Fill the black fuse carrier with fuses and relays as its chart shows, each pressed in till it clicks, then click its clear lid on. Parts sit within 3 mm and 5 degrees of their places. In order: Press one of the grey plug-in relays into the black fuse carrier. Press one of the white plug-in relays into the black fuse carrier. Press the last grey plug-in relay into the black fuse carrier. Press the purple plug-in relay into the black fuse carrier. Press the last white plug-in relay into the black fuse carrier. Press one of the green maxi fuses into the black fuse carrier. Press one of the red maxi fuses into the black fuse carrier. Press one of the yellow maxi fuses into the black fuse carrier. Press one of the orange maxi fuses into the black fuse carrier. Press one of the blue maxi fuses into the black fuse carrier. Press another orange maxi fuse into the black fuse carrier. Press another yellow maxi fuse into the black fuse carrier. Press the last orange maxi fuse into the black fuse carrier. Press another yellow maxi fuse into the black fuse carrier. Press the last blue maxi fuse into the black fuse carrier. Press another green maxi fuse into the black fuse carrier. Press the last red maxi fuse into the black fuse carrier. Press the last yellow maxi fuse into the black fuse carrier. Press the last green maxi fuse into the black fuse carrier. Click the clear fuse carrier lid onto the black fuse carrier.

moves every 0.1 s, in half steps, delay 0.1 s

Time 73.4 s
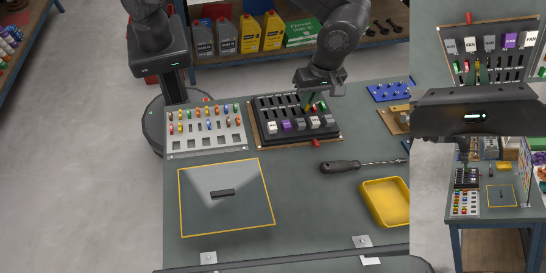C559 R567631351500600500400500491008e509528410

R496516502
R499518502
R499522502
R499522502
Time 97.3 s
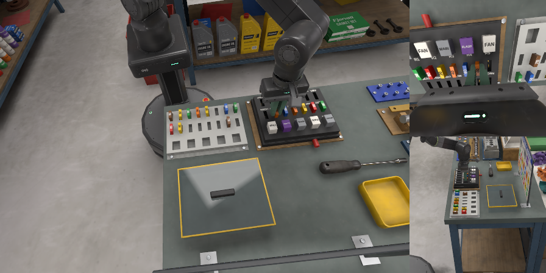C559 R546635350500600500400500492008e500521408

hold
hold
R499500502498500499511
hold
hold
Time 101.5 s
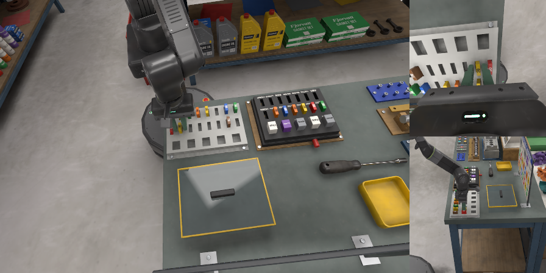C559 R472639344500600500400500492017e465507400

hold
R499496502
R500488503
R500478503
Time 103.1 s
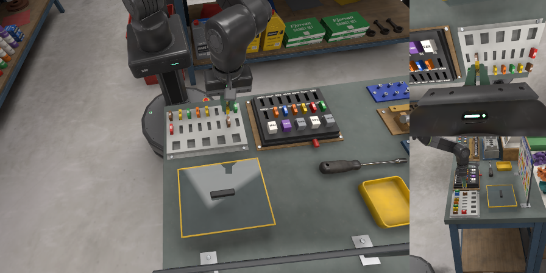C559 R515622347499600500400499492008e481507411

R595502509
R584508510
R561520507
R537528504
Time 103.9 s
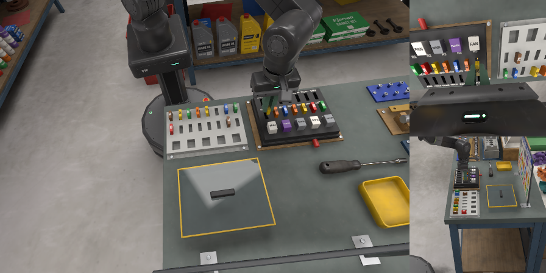C559 R539629349500600500400500492008e494516410

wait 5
R497498500
hold
R496498502
hold
hold
R499504502
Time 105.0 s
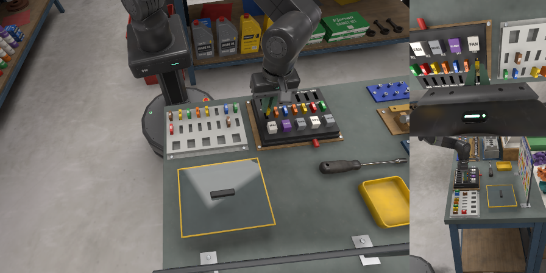C559 R539629349500600500400500492008e494515410

R499512502
R497516500
R497516500
R497518500
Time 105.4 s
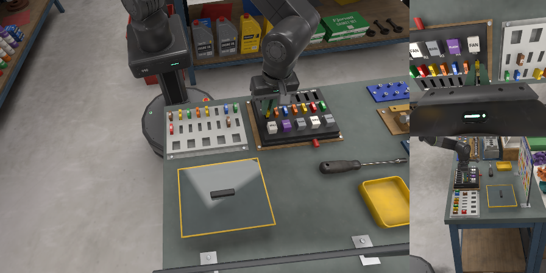C559 R539632349500600500400500492008e495517409

R497522500
R497520500
R497524500
R497522500
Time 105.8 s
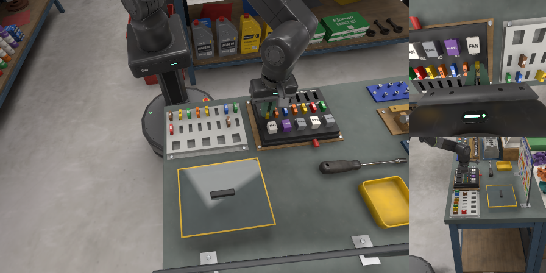C559 R539635349500600500400500492008e496518408

R497514500
R497508500
R497500500
hold
hold
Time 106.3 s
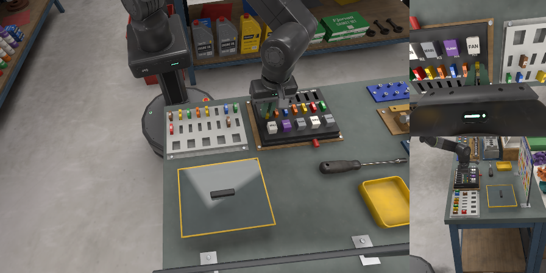C559 R539635349500600500400500492008e496518408

R497500500500500500511
hold
hold
hold
R496492502
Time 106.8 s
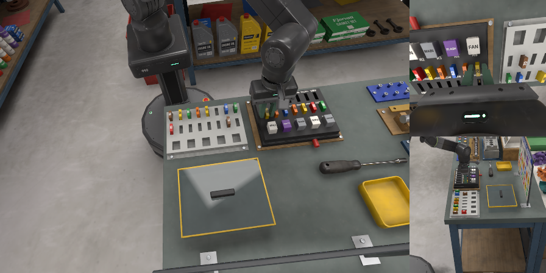C559 R539635349500600500400500492019e496518408

R498482503
R489472504
R473462504
R447464509
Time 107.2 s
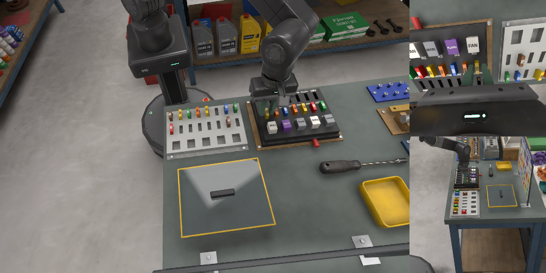C559 R537631349500600500400500492019e493515410

R419478515
R402492517
R397498517
R395498519
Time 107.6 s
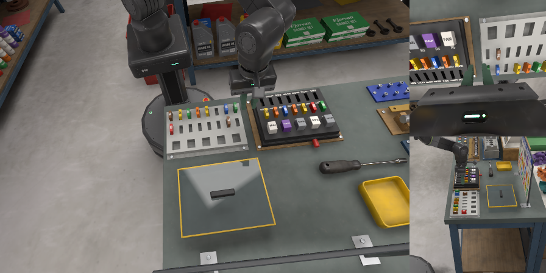C559 R519627352500600500400500492019e482506413

R395498519
R398500519
R405506519
R422514515
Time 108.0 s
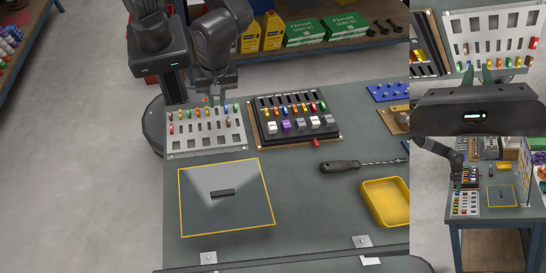C559 R497627356500600500400500492019e471501415

R443524511
R467528507
R488524503
R496514502
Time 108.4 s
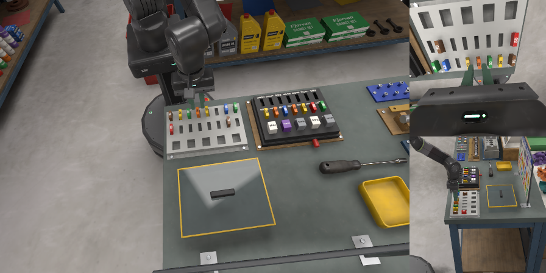C559 R486633358500600500400500492019e469502412

hold
hold
hold
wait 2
R502500501
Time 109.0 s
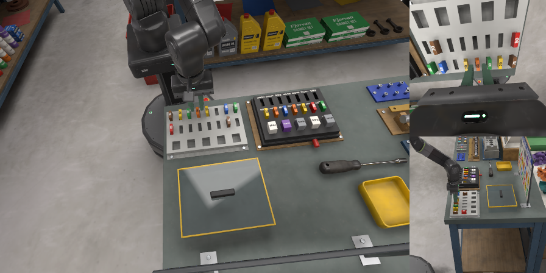C559 R486634358500600500400500492019e470502412

hold
hold
hold
R499510502
R499520502
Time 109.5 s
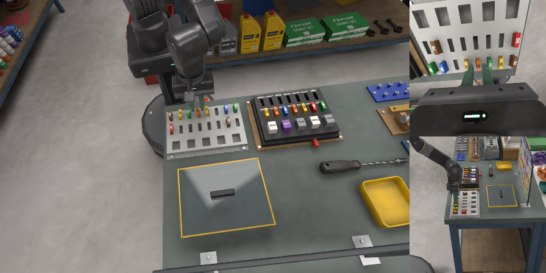C559 R486634358500600500400500492019e470502411

R499522502
R499518502
R499512502
R499504502
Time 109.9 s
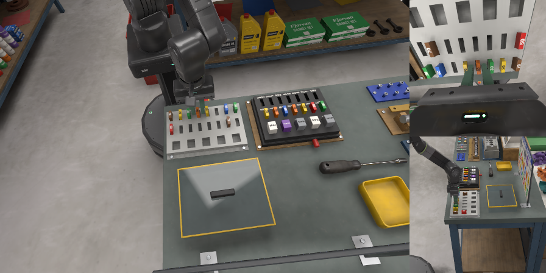C559 R486639358500600500400500492019e472504409

hold
R499500502500498500481
hold
hold
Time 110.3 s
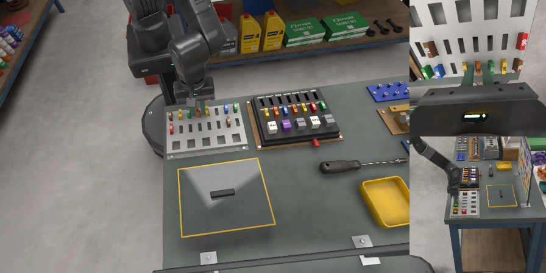C559 R486640358500600500400500491017e472505408

hold
hold
hold
R499496502
R498488503
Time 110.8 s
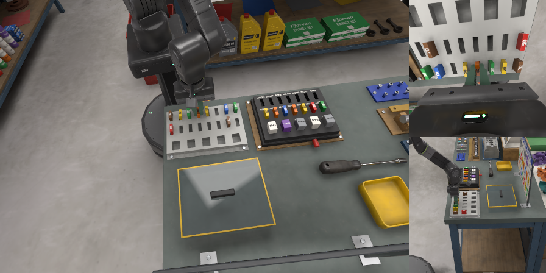C559 R486639358500600500400500491008e472505409

R498476503
R499456502
R504438501
R530432504
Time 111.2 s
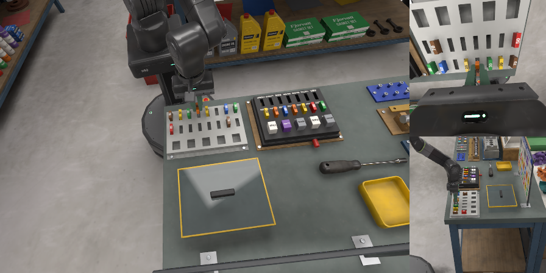C559 R487630358500600500400500491008e468500414

R558440508
R583462508
R598484509
R605498509
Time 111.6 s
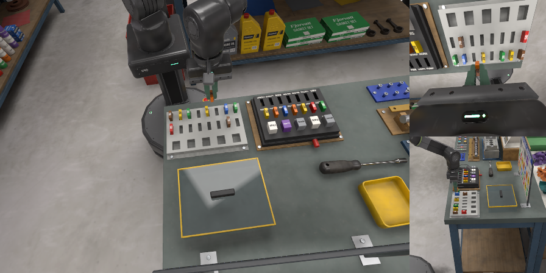C559 R504621359499600500400499491008e473500419

R605500509
R605500509
R605498509
R602498510
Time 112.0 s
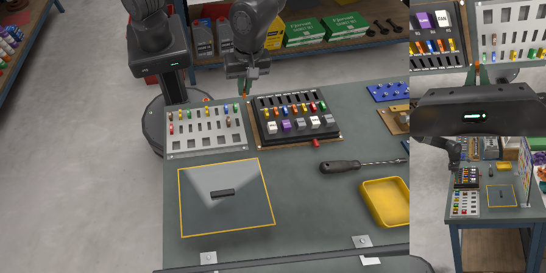C559 R528622361499600500400499491008e485505419

R602498510
R603498508
R603498508
R602500510
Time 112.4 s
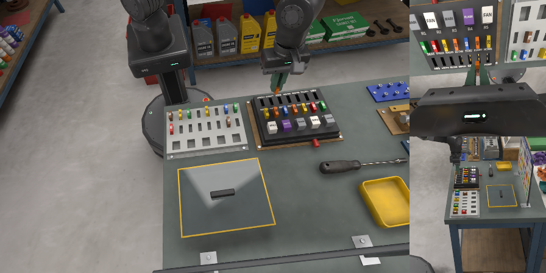C559 R552622363499600500400499491008e498513419

R601500511
R597502510
R588506509
R567520505
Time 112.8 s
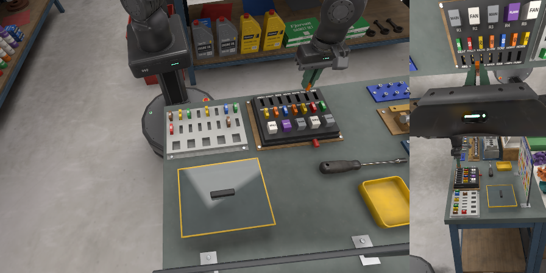C559 R573623365499600500400499491008e510524418

R543530504
R519526502
R503516502
R498508503
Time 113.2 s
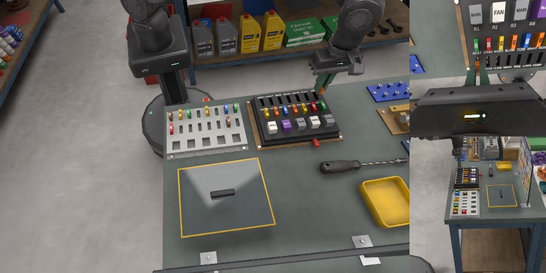C559 R580628365499600500400499491008e515529418

hold
hold
R497498500
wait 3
R496496502
hold
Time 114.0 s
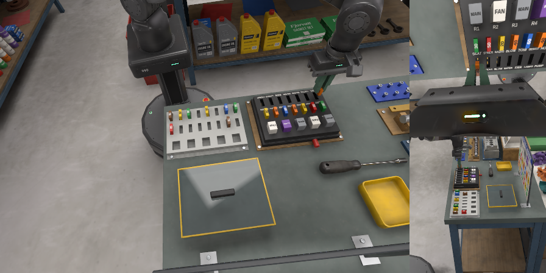C559 R580629365499600500400499491008e515529417

hold
hold
R497506500
R497514500498502499500
R497516500
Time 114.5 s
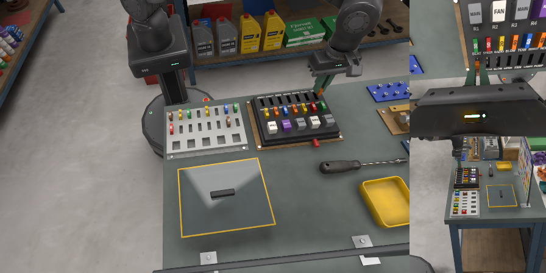C559 R579630365499600500400499491008e515530417

R499516502
R497518500
R497522500
R497522500
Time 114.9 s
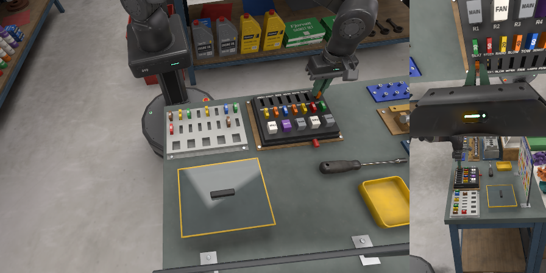C559 R580633365500600500400500492008e516531417

R497524500
R497524500
R497514500
R497508500
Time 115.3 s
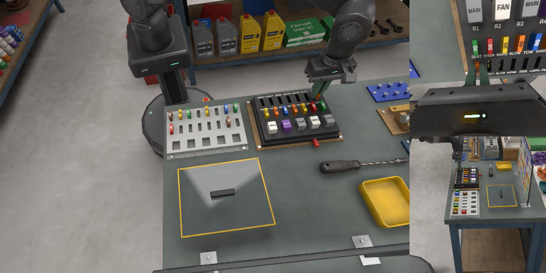C559 R580635365500600500400500492008e517532417

R497500500
hold
hold
R497500500500500500511
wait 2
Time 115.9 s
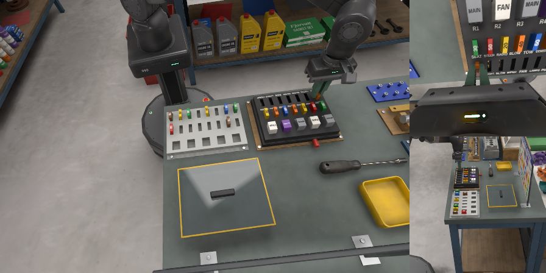C559 R580635365500600500400500491008e516532417

hold
R497492500
R498482503
R489472501
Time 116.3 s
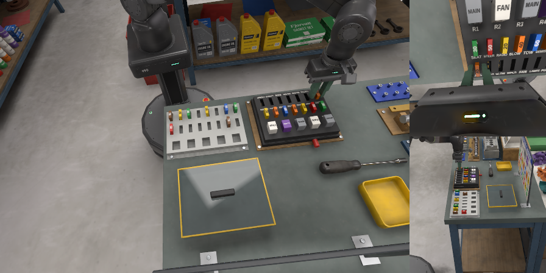C559 R579634365500600500400500492019e516531417

R474462500
R451464497
R421478496
R403490494
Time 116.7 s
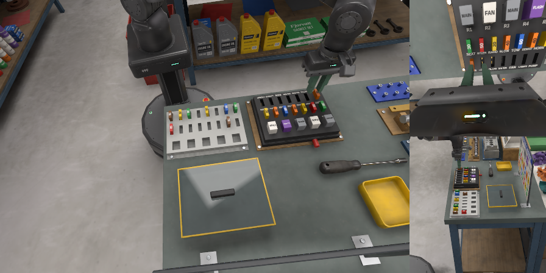C559 R572627364500600500400500491019e508522418

R397496495
R395498493
R395498493
R397498495
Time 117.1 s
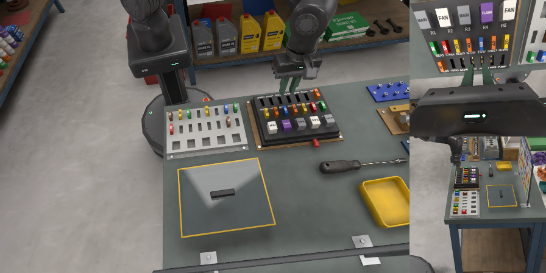C559 R549627363500600500400500492019e496512417

R397498495
R395498493
R395498493
R395498493
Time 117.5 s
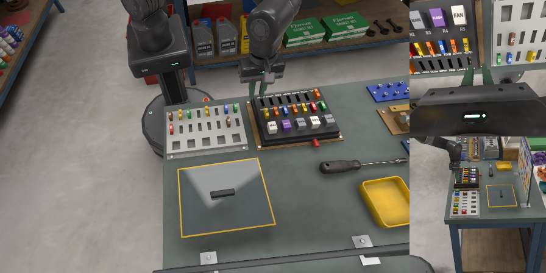C559 R526627361500600500400500491019e484506417

R395498493
R400502494
R407506495
R424514496
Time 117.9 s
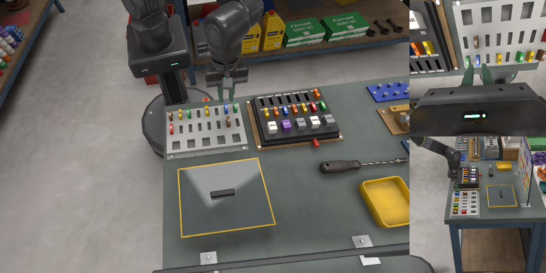C559 R504627359500600500400500491019e474501416

R446524498
R467528499
R486524502
R496514502
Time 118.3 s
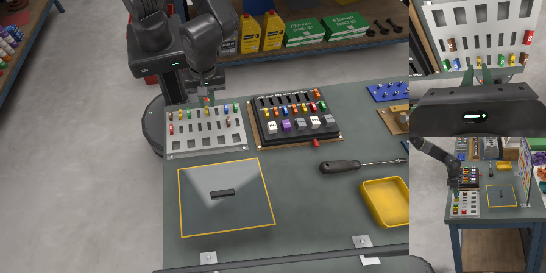C559 R494633359500600500400500491019e473502413

hold
hold
hold
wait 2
R502500501
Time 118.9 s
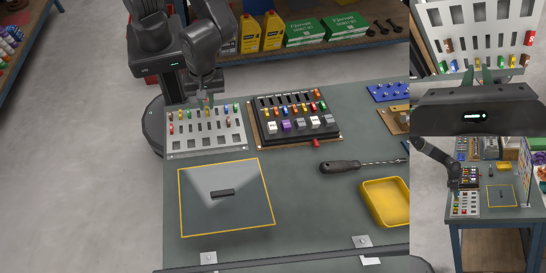C559 R494634359500600500400500492019e473503413

hold
hold
hold
R499510502
R498520503
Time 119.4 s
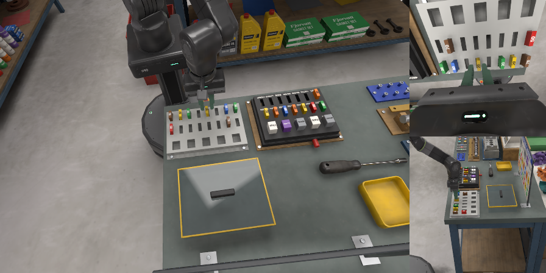C559 R494634359500600500400500492019e474503412

R498522503
R499518502
R499512502
hold
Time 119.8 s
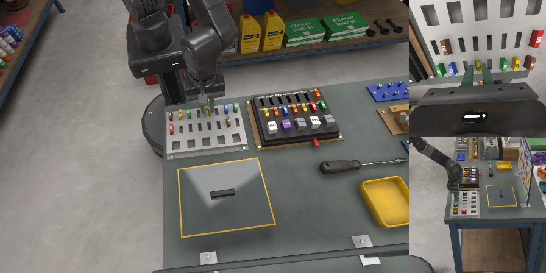C559 R494639359500600500400500492019e476505410

R497500500
R497500500500500500481
R499500502
hold
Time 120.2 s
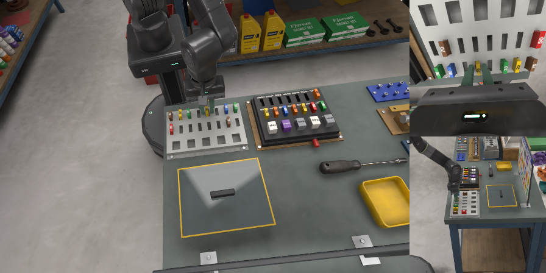C559 R494640359500600500400500492019e476506409

hold
hold
hold
hold
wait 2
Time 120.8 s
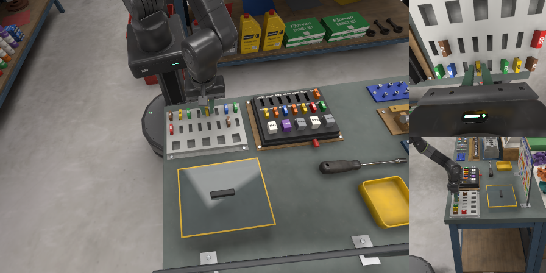C559 R494639359500600500400500492008e476505409

hold
R499496502
R499488502
R499478502
R499458502
